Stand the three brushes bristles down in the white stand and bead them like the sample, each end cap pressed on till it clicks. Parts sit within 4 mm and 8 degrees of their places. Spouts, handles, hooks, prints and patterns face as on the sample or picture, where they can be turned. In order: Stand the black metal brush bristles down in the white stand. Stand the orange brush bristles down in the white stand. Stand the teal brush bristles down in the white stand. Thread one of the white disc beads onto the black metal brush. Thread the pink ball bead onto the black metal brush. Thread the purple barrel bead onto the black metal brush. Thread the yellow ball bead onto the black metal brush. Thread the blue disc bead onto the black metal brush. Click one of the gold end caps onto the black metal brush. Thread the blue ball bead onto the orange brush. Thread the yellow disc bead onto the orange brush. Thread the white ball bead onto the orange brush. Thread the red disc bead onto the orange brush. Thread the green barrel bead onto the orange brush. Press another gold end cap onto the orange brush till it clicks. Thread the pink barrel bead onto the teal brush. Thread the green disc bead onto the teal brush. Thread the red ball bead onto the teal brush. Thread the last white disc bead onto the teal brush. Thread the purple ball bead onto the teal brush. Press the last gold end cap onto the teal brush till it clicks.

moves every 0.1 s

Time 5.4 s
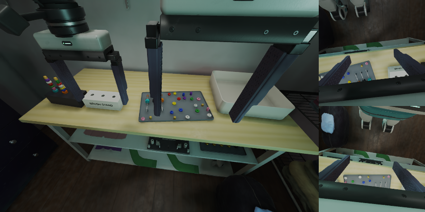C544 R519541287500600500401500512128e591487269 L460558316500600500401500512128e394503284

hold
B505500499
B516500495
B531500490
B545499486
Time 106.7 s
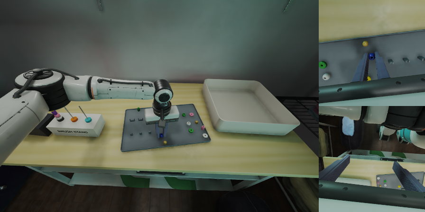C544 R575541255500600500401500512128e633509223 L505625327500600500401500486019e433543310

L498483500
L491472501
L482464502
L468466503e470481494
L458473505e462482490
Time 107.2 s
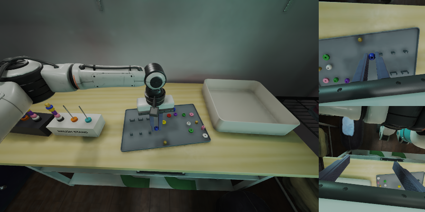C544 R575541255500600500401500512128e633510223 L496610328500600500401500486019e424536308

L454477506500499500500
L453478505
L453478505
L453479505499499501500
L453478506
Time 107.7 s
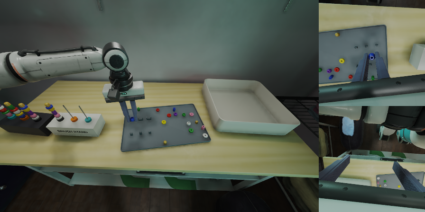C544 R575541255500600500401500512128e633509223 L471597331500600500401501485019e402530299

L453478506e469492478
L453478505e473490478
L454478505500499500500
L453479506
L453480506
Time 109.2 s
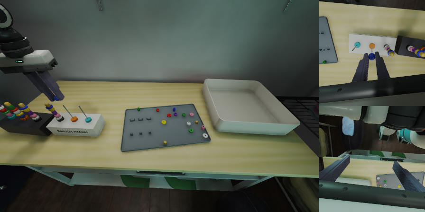C544 R575541255500600500401500512128e633509223 L401576340500600500402500483019e375528272

hold
hold
L501508500
L501515499
L500517499
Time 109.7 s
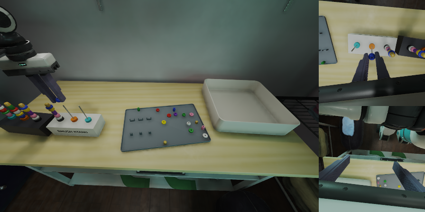C544 R575541255500600500401500512128e633509223 L401579340500600500402500483019e374529272

L500516500
L500516500
L500516500
L500523500
L500532500
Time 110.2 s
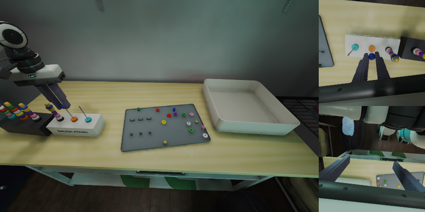C544 R575541255500600500401500512128e633509223 L401589340500600500402500483019e373532271

L500535500
L500533500
L500525500e500501499
L500516500500500500514e499500498
L500506500
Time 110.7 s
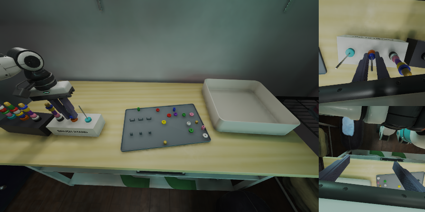C544 R575541255500600500401500512128e633509223 L401605340500600500402500482019e373535270

L500502500
hold
hold
hold
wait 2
L500492500
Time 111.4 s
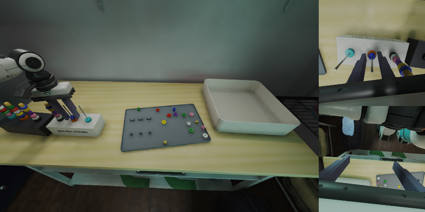C544 R575541255500600500401500512128e633509223 L401605340500600500402500482033e373535270

L500482500
L500468500
L500457500
L500450500
L503451500
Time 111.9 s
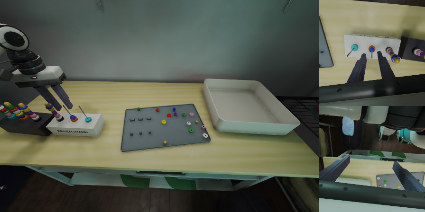C544 R575541255500600500401500512128e633509223 L401589340500600500402500483033e374532271

L518464501
L534480503e511488515
L545496504e513491518
L550506504e515495520
L550513504
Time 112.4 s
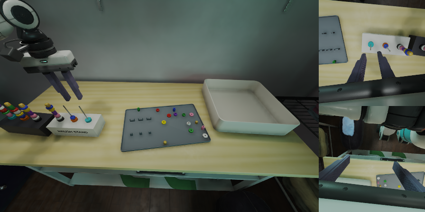C544 R575541255500600500401500512128e633510223 L417577341499600500402500482033e380527280

L550515504
L549518504
L548521504
L547522504e523503522
L547523504e525502521
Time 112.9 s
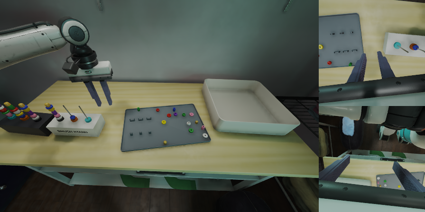C544 R575541255500600500401500512128e633509223 L447588343499600500402499483033e392528292

L547523504
L547522504
L547522504
L547523504
L546523504e537508517
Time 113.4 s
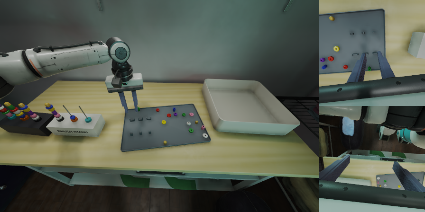C544 R575541255500600500401500512128e633509223 L473600345499600500402499482033e410532304

L546522504e537509514
L547522504e539511512
L547523503e542511510
L546522504e542510507
L542520504
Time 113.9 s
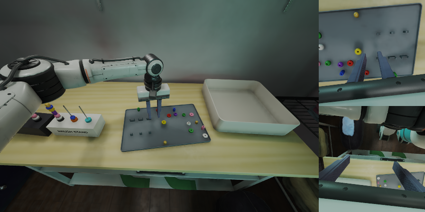C544 R575541255500600500401500512128e633509223 L499613346499600499402499482033e434538310

L532515503
L520510501
L509504501
L503501501
hold
